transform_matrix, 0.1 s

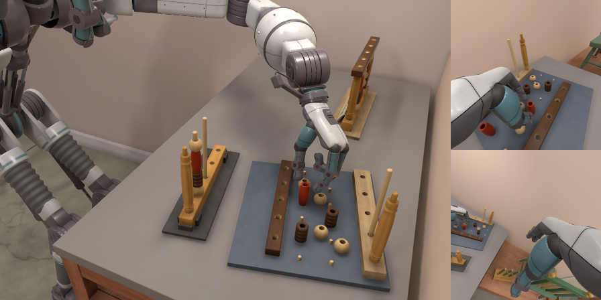R 644 -391 512, 0 0 -100, 100 0 0, 119, tips 21 -14 152, 30 130 154, 6 130 155. L 860 15 74, -13 -36 -93, -94 34 0, 19, tips 21 -31 153, 23 -85 155, 9 -55 93. Base. Camera 1012 -674 627, -38 73 -57, 89 46 0
right matrix: 0.000 1.000 -0.001 0.644 1.000 0.000 -0.004 -0.391 -0.004 -0.001 -1.000 0.512; gripper: 0.119; thumb: 0.021 -0.014 0.152; index: 0.030 0.130 0.154; middle: 0.006 0.130 0.155
left matrix: -0.316 -0.939 -0.134 0.860 -0.869 0.343 -0.355 0.015 0.380 0.004 -0.925 0.074; gripper: 0.019; thumb: 0.021 -0.031 0.153; index: 0.023 -0.085 0.155; middle: 0.009 -0.055 0.093
base: 0.000 0.000 0.000

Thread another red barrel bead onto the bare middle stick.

right matrix: 0.000 1.000 -0.001 0.644 1.000 0.000 -0.003 -0.391 -0.003 -0.001 -1.000 0.512
left matrix: -0.316 -0.940 -0.130 0.858 -0.870 0.342 -0.355 0.008 0.378 0.001 -0.926 0.055; gripper: 0.016; thumb: 0.021 -0.033 0.153; index: 0.023 -0.082 0.155
